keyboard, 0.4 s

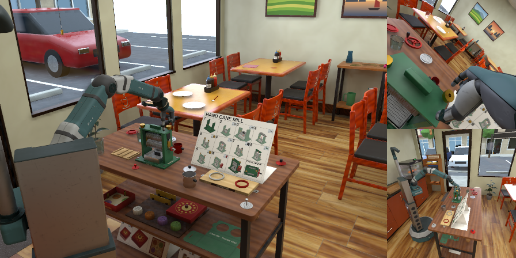R -150 662 1764, 0 100 1, 51 -1 86, 47, tips 15 4 124, 15 89 125, 7 43 74. Base. Camera 878, -1 36 93, 100 2 0

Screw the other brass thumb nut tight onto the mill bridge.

> d3 r1 w3 i1
